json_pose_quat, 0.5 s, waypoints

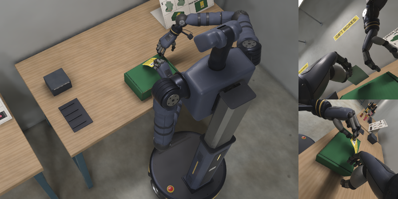R 484 -70 911, 1 -7 -100, -10 99 -7, 60, tips 15 9 124, 21 84 125, 4 84 125, -13 84 122, -27 87 109. L 425 44 952, 90 12 -43, -42 -5 -90, 0, tips 15 -40 123, 24 -53 125, 7 -51 125, -10 -43 56, -22 -41 51. Base. Camera -546 718 2502, 43 -29 -86, -50 -86 4
{"right": {"position": [0.484, -0.070, 0.911], "rotation": [0.003, -0.049, 0.998, -0.034], "gripper": 0.060, "thumb": [0.015, 0.009, 0.124], "index": [0.021, 0.084, 0.125], "middle": [0.004, 0.084, 0.125], "ring": [-0.013, 0.084, 0.122], "little": [-0.027, 0.087, 0.109]}, "left": {"position": [0.425, 0.044, 0.952], "rotation": [0.404, -0.636, 0.556, -0.351], "gripper": 0.000, "thumb": [0.015, -0.040, 0.123], "index": [0.024, -0.053, 0.125], "middle": [0.007, -0.051, 0.125], "ring": [-0.010, -0.043, 0.056], "little": [-0.022, -0.041, 0.051]}, "base": [0.000, 0.000, 0.000]}

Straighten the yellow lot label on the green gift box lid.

{"right": {"little": [-0.027, 0.086, 0.109]}, "left": {"position": [0.426, 0.045, 0.933], "rotation": [0.410, -0.610, 0.582, -0.348], "thumb": [0.014, -0.047, 0.121], "index": [0.023, -0.051, 0.124], "middle": [0.006, -0.047, 0.122], "little": [-0.021, -0.041, 0.052]}}
